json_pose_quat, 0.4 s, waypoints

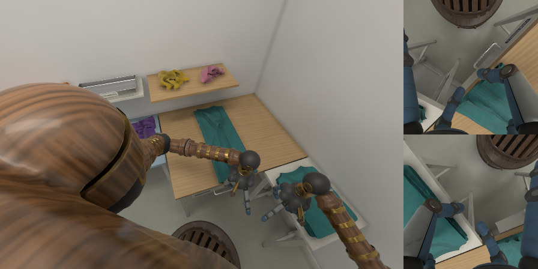R 491 -187 879, 0 0 -100, 39 92 0, 44, tips 0 -32 179, 144 0 159, 0 32 179, -146 0 158. L 442 47 879, 1 0 -100, -73 68 -1, 43, tips 0 31 179, 146 0 158, 0 -31 179, -146 0 158. Base. Head 35 52. Camera 97 42 1698, 50 35 -79, 57 -82 0
{"right": {"position": [0.491, -0.187, 0.879], "rotation": [0.000, -0.199, -0.980, 0.000], "gripper": 0.044, "thumb": [0.000, -0.032, 0.179], "index": [0.144, 0.000, 0.159], "middle": [0.000, 0.032, 0.179], "ring": [-0.146, 0.000, 0.158]}, "left": {"position": [0.442, 0.047, 0.879], "rotation": [0.002, -0.398, 0.917, -0.003], "gripper": 0.043, "thumb": [0.000, 0.031, 0.179], "index": [0.146, 0.000, 0.158], "middle": [0.000, -0.031, 0.179], "ring": [-0.146, 0.000, 0.158]}, "base": [0.000, 0.000, 0.000], "head": [0.610, 0.909]}

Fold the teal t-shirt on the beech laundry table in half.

{"right": {"position": [0.490, -0.186, 0.879], "thumb": [0.000, -0.032, 0.178], "index": [0.147, 0.000, 0.156]}, "left": {"position": [0.442, 0.049, 0.879], "middle": [0.000, -0.032, 0.178]}, "base": [0.004, -0.015, 0.051]}
